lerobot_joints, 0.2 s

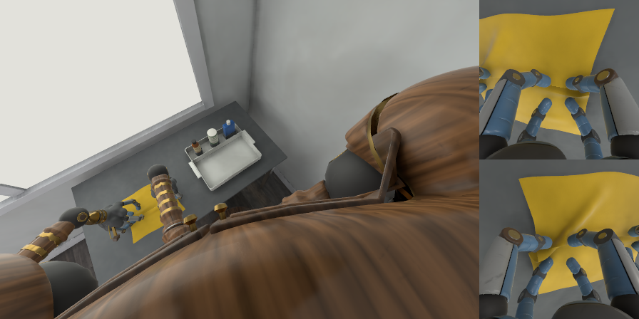R joints -102 54 103 81 -39 -76 -50, 409 298 19, -6 25 -97, 55 81 18, 45, tips 0 -31 174, 34 0 176, 0 34 176, -30 0 175. L joints 98 74 -135 107 72 -48 -17, 368 483 19, 4 -25 -97, -84 52 -17, 45, tips 0 30 174, 34 0 176, 0 -34 176, -30 0 174. Torso joints 522. Base. Camera 87 -16 943, 39 -15 -91, -36 -93 0
{"right_j1.pos": -101.7, "right_j2.pos": 53.6, "right_j3.pos": 102.8, "right_j4.pos": 81.3, "right_j5.pos": -38.9, "right_j6.pos": -75.5, "right_j7.pos": -49.6, "right_grip.pos": 23, "right_thumb_x.pos": 0.0, "right_thumb_y.pos": -31.0, "right_thumb_z.pos": 173.7, "right_index_x.pos": 34.1, "right_index_y.pos": 0.0, "right_index_z.pos": 175.7, "right_middle_x.pos": 0.0, "right_middle_y.pos": 34.0, "right_middle_z.pos": 175.6, "right_ring_x.pos": -30.2, "right_ring_y.pos": 0.1, "right_ring_z.pos": 174.5, "left_j1.pos": 98.3, "left_j2.pos": 74.1, "left_j3.pos": -134.8, "left_j4.pos": 106.7, "left_j5.pos": 72.4, "left_j6.pos": -47.8, "left_j7.pos": -16.9, "left_grip.pos": 23, "left_thumb_x.pos": 0.0, "left_thumb_y.pos": 29.9, "left_thumb_z.pos": 174.0, "left_index_x.pos": 34.0, "left_index_y.pos": 0.3, "left_index_z.pos": 176.2, "left_middle_x.pos": -0.2, "left_middle_y.pos": -34.3, "left_middle_z.pos": 176.1, "left_ring_x.pos": -29.6, "left_ring_y.pos": -0.4, "left_ring_z.pos": 174.4, "t1.pos": 521.6, "forward.pos": 0.0, "left.pos": 0.0, "turn_left.pos": 0.0}

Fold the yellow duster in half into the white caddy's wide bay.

{"right_j1.pos": -101.1, "right_j2.pos": 53.3, "right_j3.pos": 102.7, "right_j4.pos": 80.9, "right_j5.pos": -38.8, "right_j6.pos": -75.4, "right_j7.pos": -49.9, "right_grip.pos": 30, "right_thumb_x.pos": 0.0, "right_thumb_y.pos": -38.6, "right_thumb_z.pos": 177.8, "right_index_x.pos": 36.1, "right_index_y.pos": 0.0, "right_index_z.pos": 177.7, "right_middle_x.pos": 0.0, "right_middle_y.pos": 36.5, "right_middle_z.pos": 177.6, "right_ring_x.pos": -34.8, "right_ring_y.pos": 0.1, "right_ring_z.pos": 177.6, "left_j1.pos": 98.1, "left_j2.pos": 73.9, "left_j3.pos": -134.7, "left_j4.pos": 105.7, "left_j5.pos": 73.0, "left_j6.pos": -47.6, "left_j7.pos": -18.1, "left_grip.pos": 31, "left_thumb_x.pos": 0.0, "left_thumb_y.pos": 40.1, "left_thumb_z.pos": 179.0, "left_index_x.pos": 40.0, "left_index_y.pos": 0.3, "left_index_z.pos": 178.6, "left_middle_x.pos": -0.3, "left_middle_y.pos": -39.8, "left_middle_z.pos": 179.0, "left_ring_x.pos": -39.5, "left_ring_y.pos": -0.4, "left_ring_z.pos": 178.8, "t1.pos": 521.0, "forward.pos": 0.0, "left.pos": 0.0, "turn_left.pos": 0.0}
